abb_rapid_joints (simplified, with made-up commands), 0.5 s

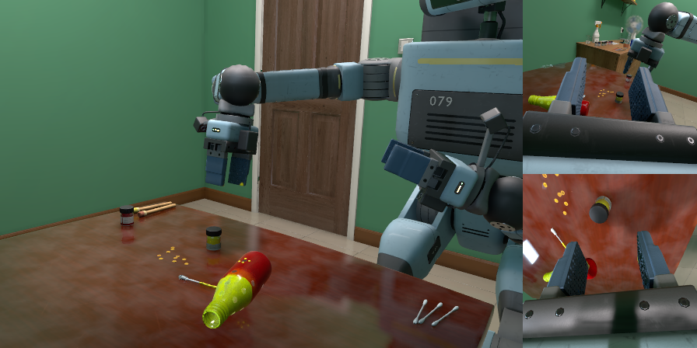R joints 82 42 -81 92 -103 87 134, 681 -267 131, 18 0 -98, -98 -8 -18, 55. L joints 29 13 -27 101 -79 27 -62, 648 42 211, 45 -82 34, -88 -48 0, 49. Torso joints 150. Camera 1269 302 326, -75 -62 -22, -64 77 3
T_ROB_R: MoveAbsJ [82.5,42.4,-81.3,91.6,-103.2,86.8,134.1], v10, fine, tool0;
T_ROB_R: g_MoveTo 55.3;
T_ROB_L: MoveAbsJ [29.4,12.9,-26.6,100.8,-78.7,27.4,-62.1], v10, fine, tool0;
T_ROB_L: g_MoveTo 48.5;
Set_torso [150.2];

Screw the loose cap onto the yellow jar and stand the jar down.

T_ROB_R: MoveAbsJ [83.5,44.6,-80.4,96.1,-104.6,86.5,135.9], v60, fine, tool0;
T_ROB_L: MoveAbsJ [29.4,12.9,-26.7,100.8,-78.7,27.3,-62.0], v10, fine, tool0;
